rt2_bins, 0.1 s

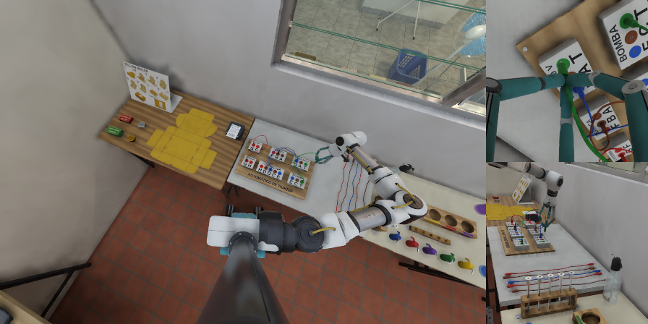R 480 -465 172, -2 25 -97, -20 95 25, 2, tips 0 -10 199, 6 3 200, -6 3 200. Base. Camera 30 -8 1208, 36 3 -93, 8 -100 -1

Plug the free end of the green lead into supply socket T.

0 131 136 120 128 128 128 255 128 128 128 128 128 128 128 128 128 128 128 128
